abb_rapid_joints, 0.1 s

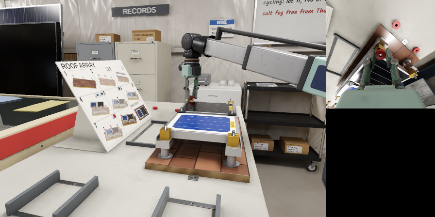R joints -62 103 164 164 0 -103 -168, 409 678 993, 0 0 -100, 77 -64 0, 27. Torso joints 557. Base. Camera -542 378 1157, 89 41 -22, 42 -91 0
MoveAbsJ [-62.1,102.7,163.6,163.6,-0.1,-102.8,-168.3], vmax, fine, tool0;
g_MoveTo 26.7;
Set_torso [557.4];
Set_base [0.0,0.0,0.0];

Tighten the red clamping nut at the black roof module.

MoveAbsJ [-62.1,102.7,163.6,163.6,-0.1,-102.8,-151.9], vmax, fine, tool0;
g_MoveTo 16.8;
